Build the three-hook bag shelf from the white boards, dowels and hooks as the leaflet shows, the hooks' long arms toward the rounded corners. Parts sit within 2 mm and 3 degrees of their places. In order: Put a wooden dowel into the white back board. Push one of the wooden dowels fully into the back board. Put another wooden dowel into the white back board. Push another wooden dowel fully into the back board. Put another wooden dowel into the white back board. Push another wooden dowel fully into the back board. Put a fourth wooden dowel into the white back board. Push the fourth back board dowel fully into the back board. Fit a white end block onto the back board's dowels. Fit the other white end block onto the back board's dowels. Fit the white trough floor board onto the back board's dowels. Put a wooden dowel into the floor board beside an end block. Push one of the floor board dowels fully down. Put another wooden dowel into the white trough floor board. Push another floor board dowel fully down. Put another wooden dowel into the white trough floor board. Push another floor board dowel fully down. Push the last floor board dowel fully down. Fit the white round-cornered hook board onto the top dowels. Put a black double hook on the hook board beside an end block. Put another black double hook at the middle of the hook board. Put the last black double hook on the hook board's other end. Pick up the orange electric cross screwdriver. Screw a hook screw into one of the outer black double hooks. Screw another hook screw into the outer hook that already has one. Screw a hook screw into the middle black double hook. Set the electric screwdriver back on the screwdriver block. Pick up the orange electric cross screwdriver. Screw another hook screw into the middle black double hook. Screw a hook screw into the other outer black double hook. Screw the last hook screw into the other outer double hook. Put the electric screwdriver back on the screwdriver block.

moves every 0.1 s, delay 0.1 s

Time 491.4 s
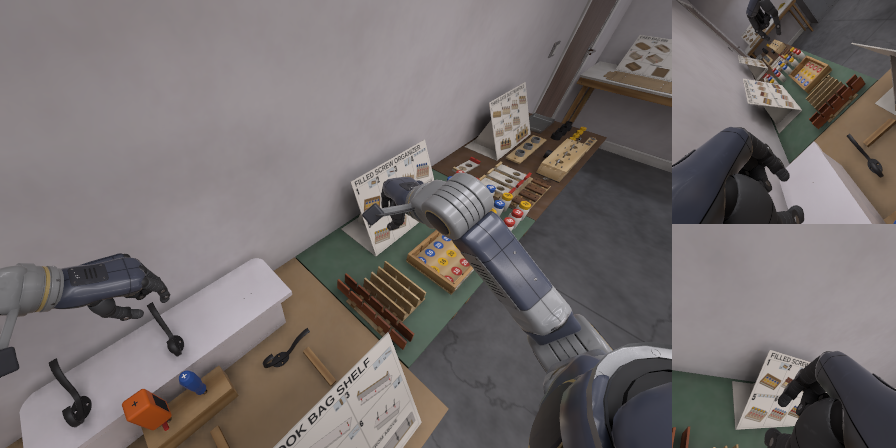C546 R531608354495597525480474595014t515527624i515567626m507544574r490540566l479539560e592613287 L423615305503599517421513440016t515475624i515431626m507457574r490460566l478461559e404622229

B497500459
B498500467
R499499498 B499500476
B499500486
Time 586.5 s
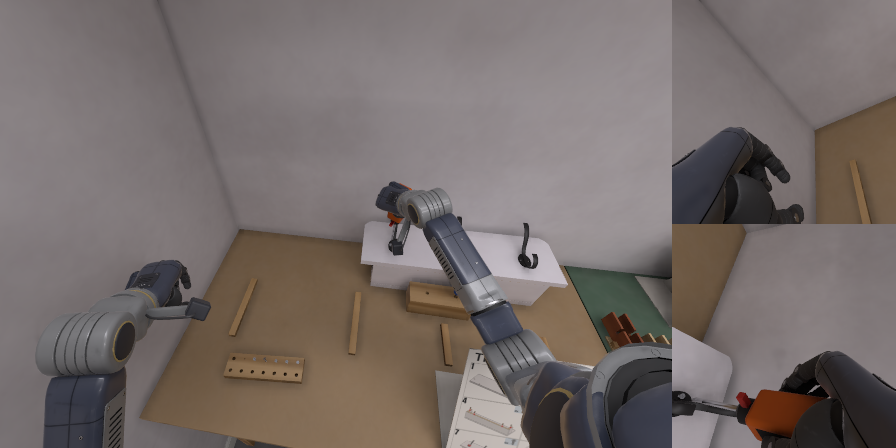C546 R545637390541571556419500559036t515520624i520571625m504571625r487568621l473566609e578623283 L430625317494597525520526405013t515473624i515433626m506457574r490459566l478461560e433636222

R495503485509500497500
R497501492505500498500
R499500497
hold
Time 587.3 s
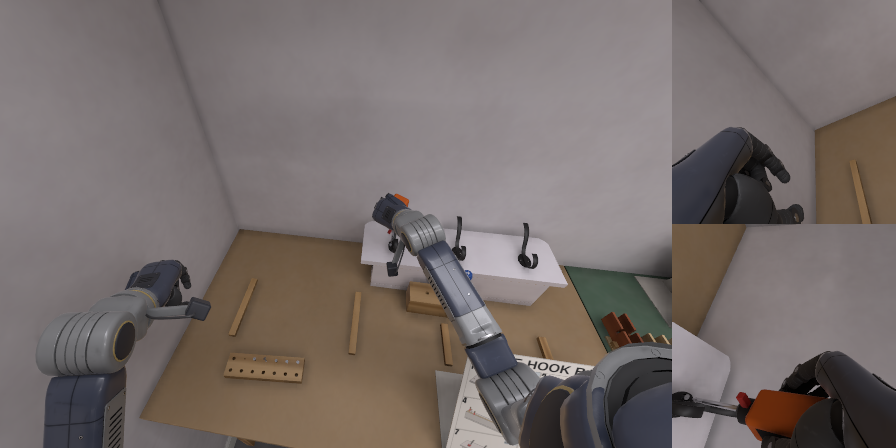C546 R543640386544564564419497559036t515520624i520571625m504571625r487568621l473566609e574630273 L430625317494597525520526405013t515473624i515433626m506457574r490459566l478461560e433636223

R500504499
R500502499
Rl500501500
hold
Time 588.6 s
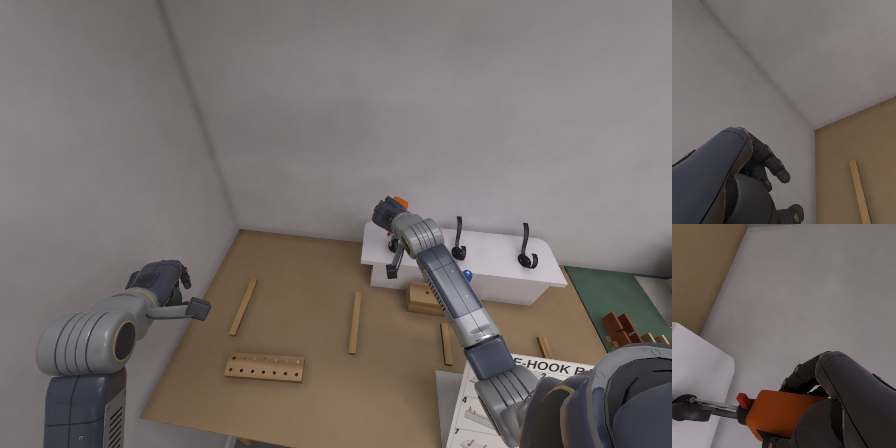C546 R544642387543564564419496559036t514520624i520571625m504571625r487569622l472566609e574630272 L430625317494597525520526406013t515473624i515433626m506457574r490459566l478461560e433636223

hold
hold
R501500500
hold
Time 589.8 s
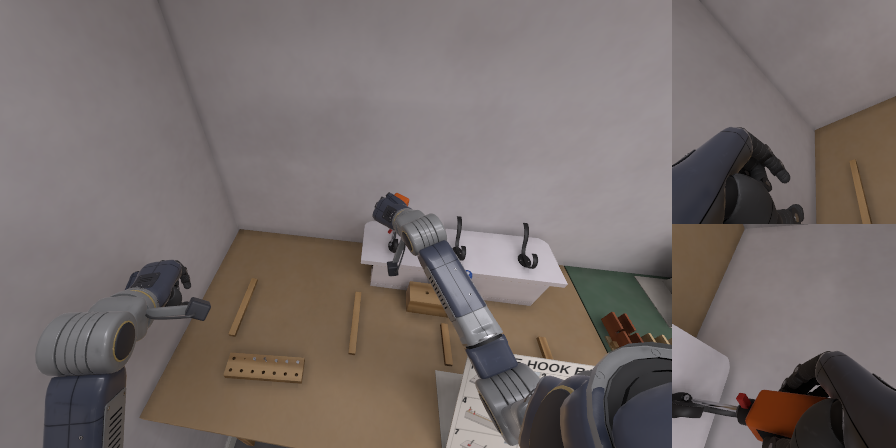C546 R543638385543564564419496559036t514520624i520571625m504571625r487569622l472566609e574630273 L430625317494597525520526405013t515473624i515433626m506457574r490459566l478461560e433636223

hold
hold
R504498509494500502500
R507497519488500504500
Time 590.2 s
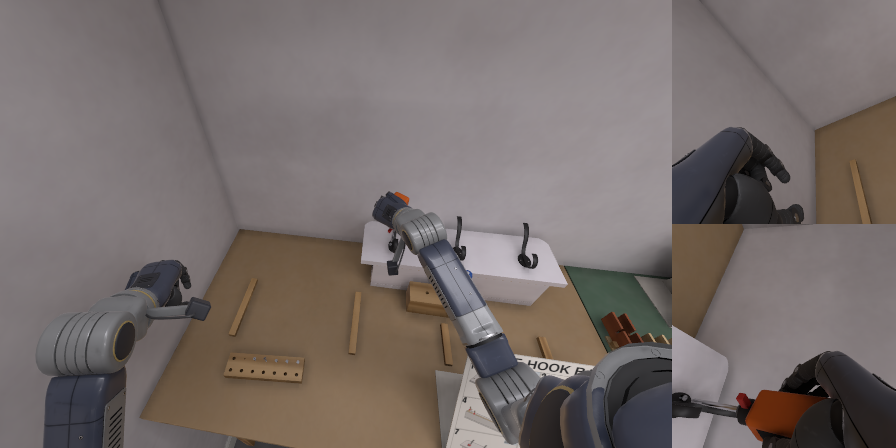C546 R543638386543565563419497559036t514520624i520571625m504571625r487569622l472566609e574630273 L430625317494597525520526405013t515473624i515433626m506457574r490459566l478461560e433636223

R508496522487501505500
R506497518489501505500
R504497509494500503500e506486517
hold
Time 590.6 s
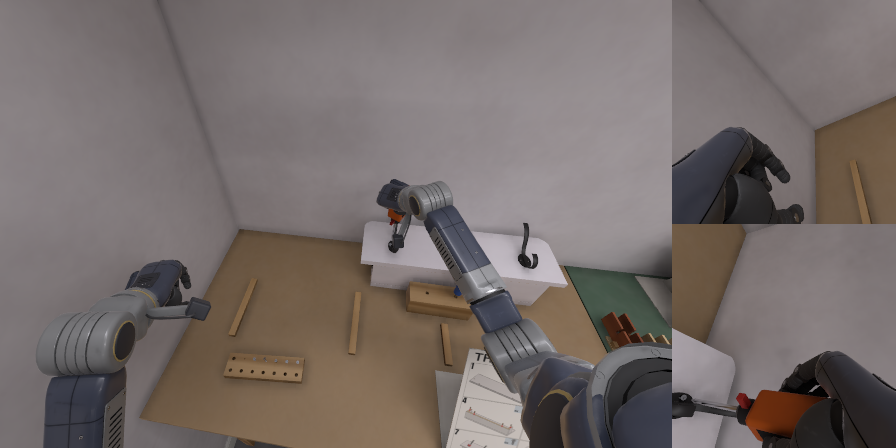C546 R546638394539578549420502560036t514520624i520571625m504571625r487569622l472566609e578620287 L430625317494597525520526405013t515473624i515433626m506457574r490459566l478461560e433636222

hold
hold
hold
hold
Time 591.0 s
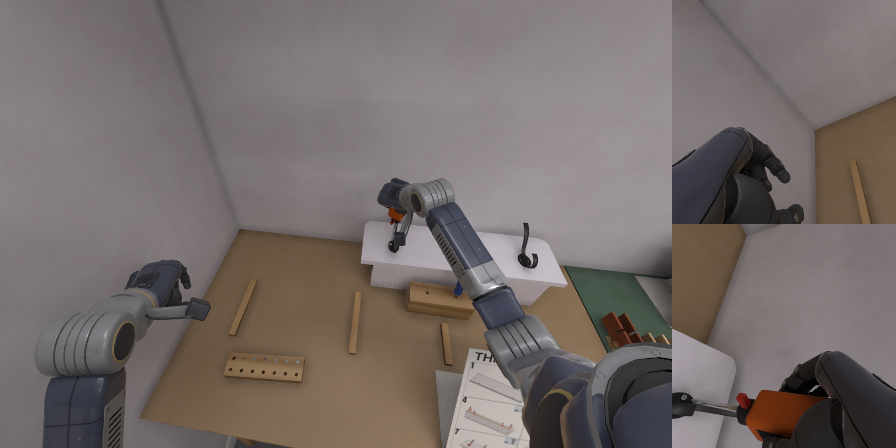C546 R546638394539578549420502560036t514520624i520571625m504571625r487569622l472566609e579619288 L430625317494597525520526406013t515473624i515433626m506457574r490459566l478461560e433636223

hold
R499499499
hold
R500498498
hold
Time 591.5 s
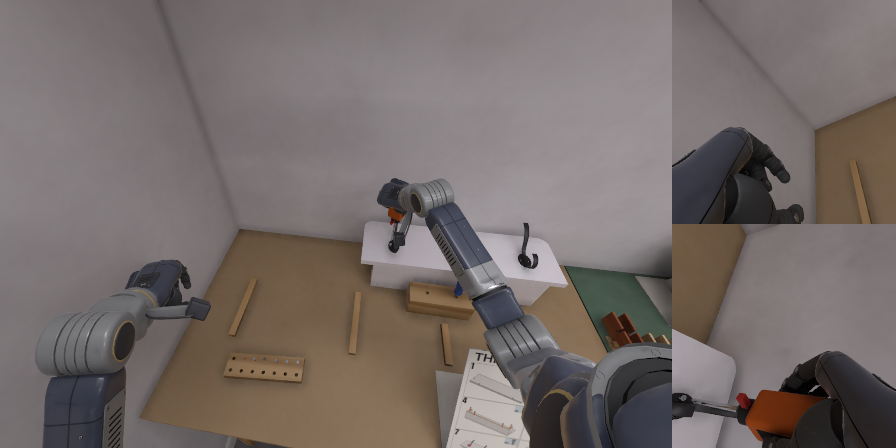C546 R546638394539578549420502560036t514520624i520571625m504571625r487569622l472566609e579619288 L430625317494597525520526405013t515473624i515433626m506457574r490459566l478461560e433636223

hold
R498495495502500499500
R496493490504500498500
R494498485508500497500
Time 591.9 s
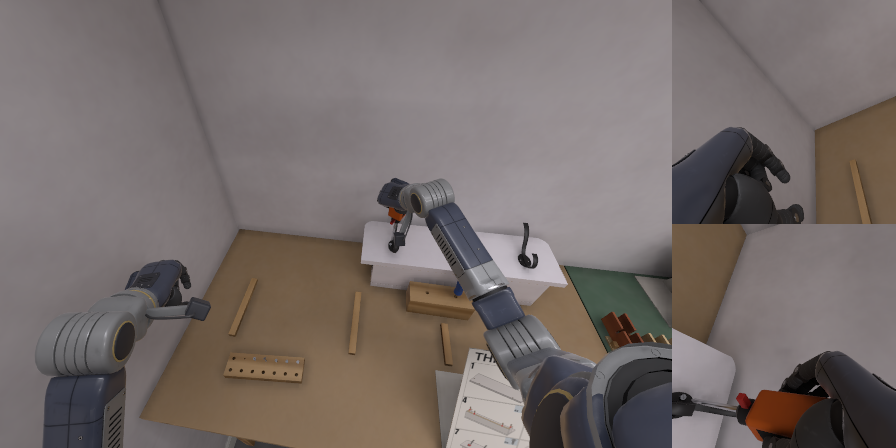C546 R546637394539577550420502560036t514520624i520571625m504571625r487569622l472566609e579620288 L430625317494597525520526405013t515473624i515433626m506457574r490459566l478461560e433636223

R493504482511501496500
R493505483510501496500
R494503486508500496500
R496501492t502539486i501478493r500494498l500499500
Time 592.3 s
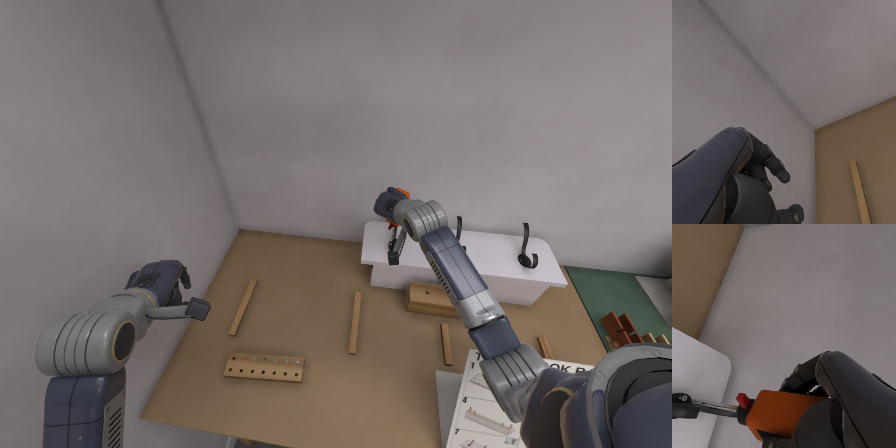C546 R544638388543568560420498560036t514520624i520571625m504571625r487569622l472566609e576627278 L430625317494597525520526405013t515473624i515433626m506457574r490459566l478461560e433636223

hold
hold
hold
hold
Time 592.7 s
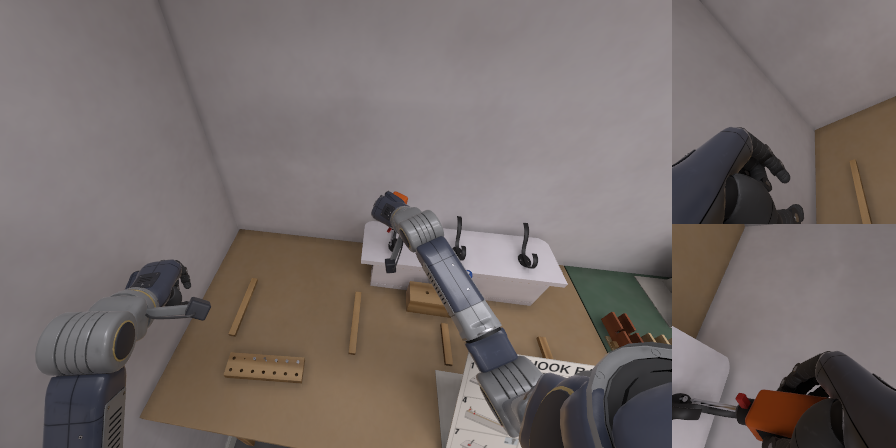C546 R543639387544565562420497560036t515520624i522570625m504571625r487568622l472566609e575628275 L430625317494597525520526405013t515473624i515433626m506457574r490459566l478461560e433636223

hold
R500498497
R500498497
hold
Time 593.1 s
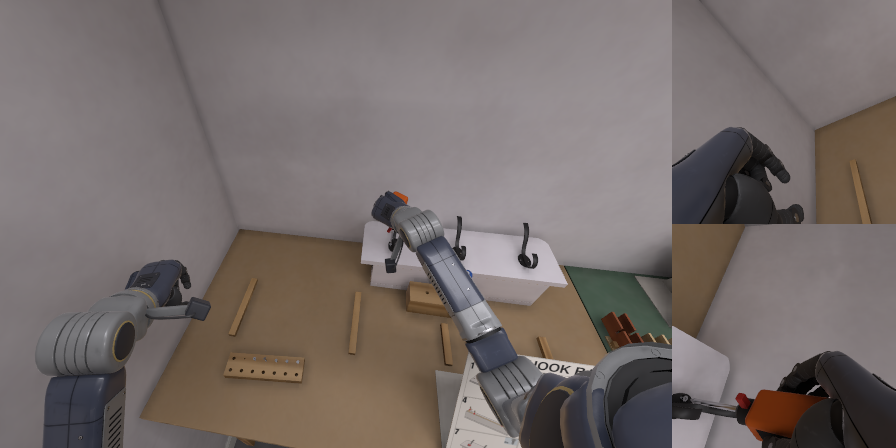C546 R543638386544565562420497560036t515520624i522570625m504571625r487568622l472566609e575629275 L430625317494597525520526405013t515473624i515433626m506457574r490459566l478461560e433636223

R500498498
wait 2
R500502499501500500500
R500506500
R500506500501500500500
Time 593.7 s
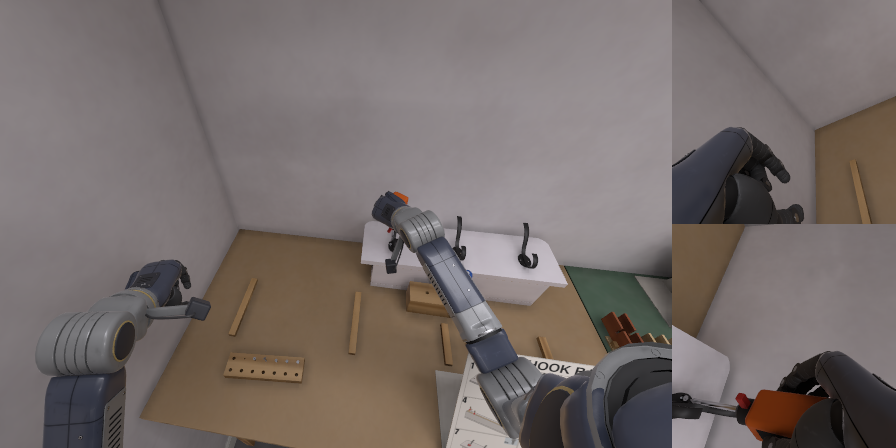C546 R543639386544564562420497560036t515520624i522570625m504571625r487568622l472566609e575629274 L430625317494597525520526405013t515473624i515433626m506457574r490459566l478461560e433636223

R500504500
hold
R500499499
hold
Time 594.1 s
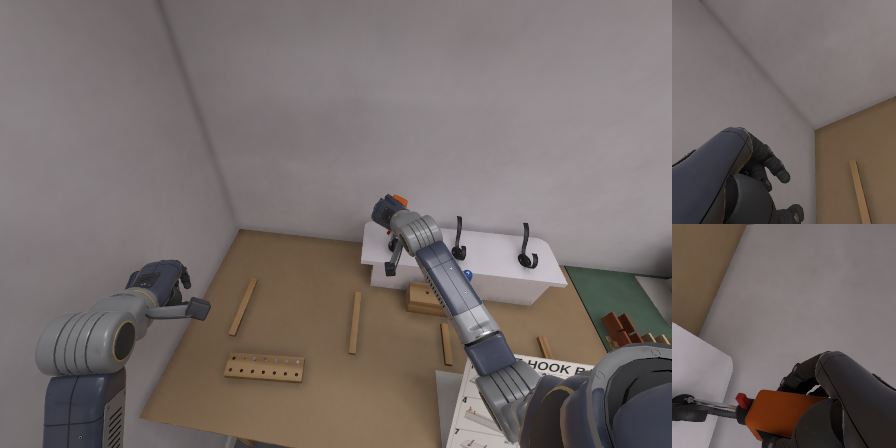C546 R543641387544564563420496560036t515520624i522570625m504571625r487568622l472566609e574629273 L430625317494597525520526405013t515473624i515433626m506457574r490459566l478461560e433636223

hold
R500500499
R500502499t503539486r501495499
hold
R500501498
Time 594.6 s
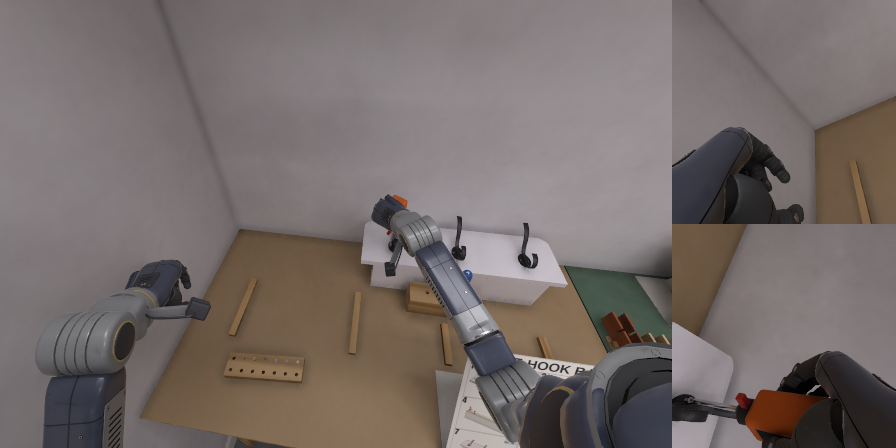C546 R543642387544564563420496560036t515520624i522570625m504571625r487569622l472566609e574629273 L430625317494597525520526405013t515473624i515433626m506457574r490459566l478461560e433636223

hold
R500501499
hold
hold
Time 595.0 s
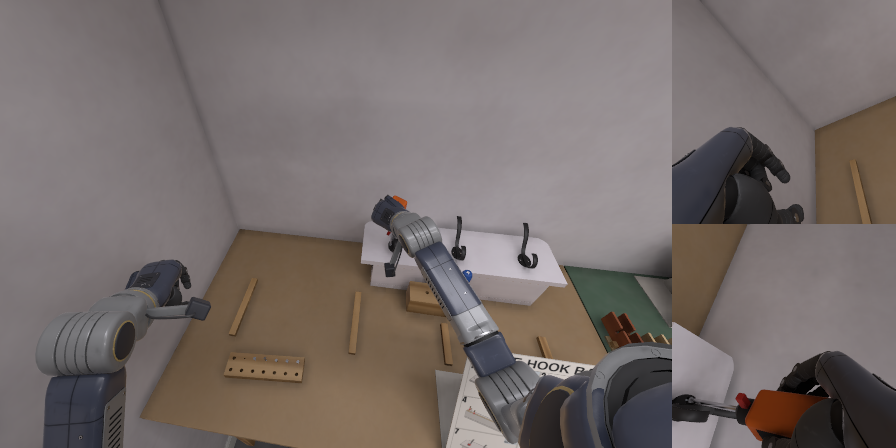C546 R543642387544564563420496560036t515520624i522570625m504571625r487569622l472566609e574629274 L430625317494597525520526406013t515473624i515433626m506457574r490459566l478461560e433636223

hold
hold
hold
hold
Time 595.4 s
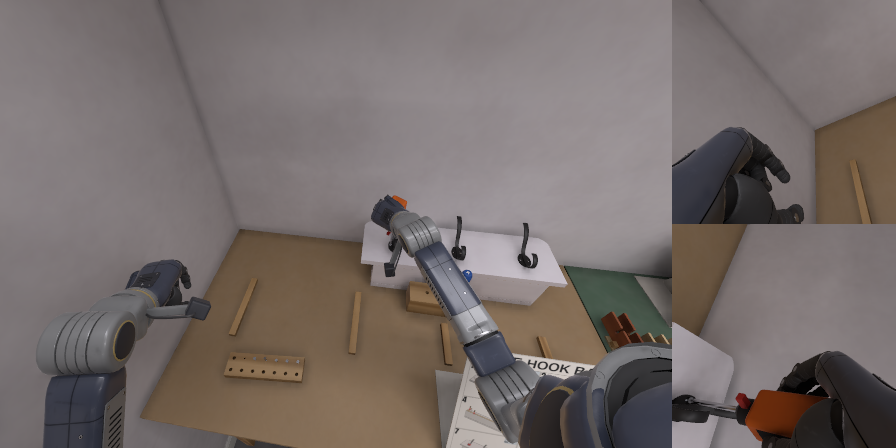C546 R543642387544564563420496560036t515520624i522570625m504571625r487569622l472566609e574629274 L430625317495597525520526406013t515473624i515433626m506457574r490459566l478461560e433636223

hold
R500499499
R500495498
R500491498
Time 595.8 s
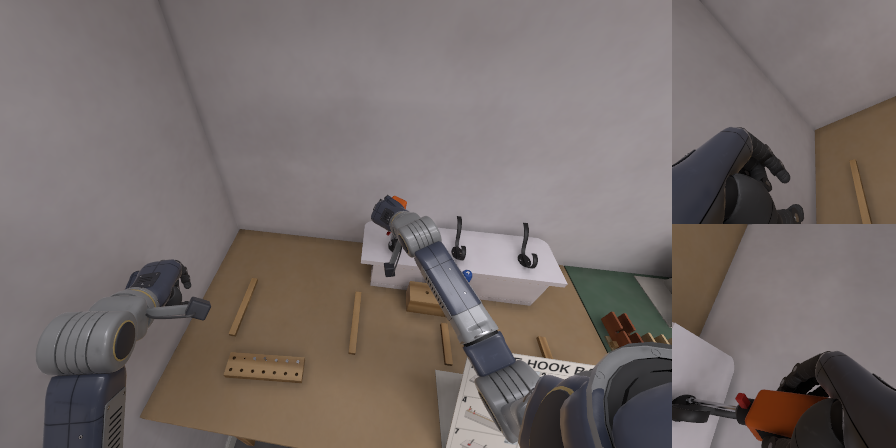C546 R543642387544564563420497560036t515520624i522570625m504571625r487569622l472566609e574629274 L430625317494597525520526405013t515473624i515433626m506457574r490459566l478461560e433636223

R500486497
R499486496
R499490496
hold
